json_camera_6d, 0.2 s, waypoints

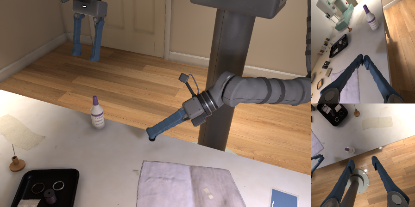R -218 -156 876, -17 93 32, -85 -30 43, 58. L -9 84 812, -85 49 19, 27 11 96, 2. Camera 607, 1 -80 -59
{"right": {"position": [-0.218, -0.156, 0.876], "rotation": [-0.494, 0.204, -0.845, -0.852, -0.304, 0.425], "gripper": 0.058}, "left": {"position": [-0.009, 0.084, 0.812], "rotation": [-0.452, -0.862, 0.228, 0.273, 0.110, 0.956], "gripper": 0.002}}

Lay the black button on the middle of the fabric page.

{"right": {"position": [-0.183, -0.120, 0.899], "rotation": [-0.400, 0.045, -0.915, -0.889, -0.262, 0.376], "gripper": 0.058}, "left": {"position": [0.023, 0.112, 0.766], "rotation": [-0.549, -0.807, 0.219, 0.281, 0.069, 0.957], "gripper": 0.000}}
